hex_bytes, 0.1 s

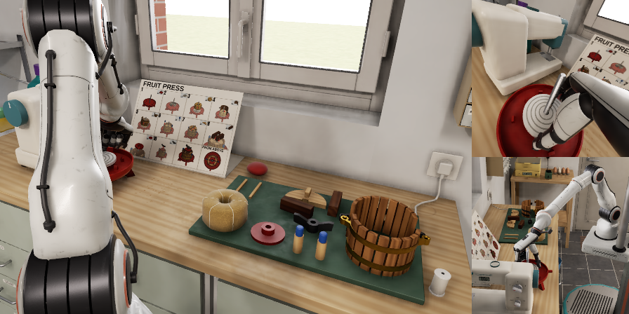R -425 490 1023, -33 94 2, -1 -2 100, 83, tips 21 -7 177, 21 132 181, 9 64 89, -15 61 80, -31 60 72. Base. Camera 582, 1 42 91, 100 -3 0

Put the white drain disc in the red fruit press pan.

7E680382C8008008007EC800800800800800800800800800800800800800800800800800800
